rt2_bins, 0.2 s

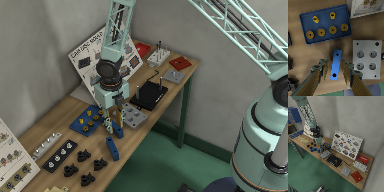R 644 212 46, 0 0 -100, -34 -94 0, 42. Camera 54 994 1122, 36 -64 -68, -87 -50 1

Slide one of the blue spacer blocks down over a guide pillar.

0 128 129 128 129 127 128 235
